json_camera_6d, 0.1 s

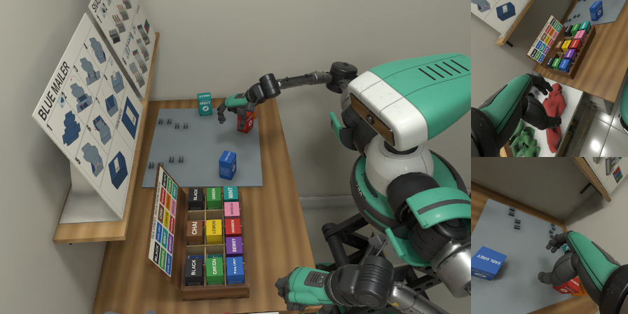R -13 -120 1423, -11 69 71, -89 -39 24, 55, tips 15 12 125, 24 82 125, 6 82 126, -10 40 66, -21 39 60. L 144 298 831, 1 74 68, 85 35 -39, 60, tips 15 -9 125, 24 -84 126, 6 -84 125, -10 -40 66, -21 -39 59. Base. Camera 1026, -1 -74 -68
{"right": {"position": [-0.013, -0.120, 1.423], "rotation": [-0.445, 0.607, -0.659, -0.888, -0.393, 0.238], "gripper": 0.055, "thumb": [0.015, 0.012, 0.125], "index": [0.024, 0.082, 0.125], "middle": [0.006, 0.082, 0.126], "ring": [-0.010, 0.040, 0.066], "little": [-0.021, 0.039, 0.060]}, "left": {"position": [0.144, 0.298, 0.831], "rotation": [0.525, -0.579, 0.624, 0.851, 0.349, -0.392], "gripper": 0.060, "thumb": [0.015, -0.009, 0.125], "index": [0.024, -0.084, 0.126], "middle": [0.006, -0.084, 0.125], "ring": [-0.010, -0.040, 0.066], "little": [-0.021, -0.039, 0.059]}, "base": [0.000, 0.000, 0.000]}

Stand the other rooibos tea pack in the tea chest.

{"right": {"position": [0.003, -0.157, 1.467], "rotation": [-0.486, 0.595, -0.640, -0.866, -0.429, 0.259], "gripper": 0.055, "thumb": [0.015, 0.012, 0.125], "index": [0.024, 0.082, 0.125], "middle": [0.006, 0.082, 0.126], "ring": [-0.010, 0.040, 0.067], "little": [-0.021, 0.039, 0.059]}, "left": {"position": [0.143, 0.298, 0.831], "rotation": [0.525, -0.578, 0.624, 0.851, 0.349, -0.393], "gripper": 0.060, "thumb": [0.015, -0.009, 0.125], "index": [0.024, -0.084, 0.126], "middle": [0.006, -0.083, 0.125], "ring": [-0.010, -0.040, 0.065], "little": [-0.021, -0.039, 0.059]}, "base": [0.000, 0.000, 0.000]}
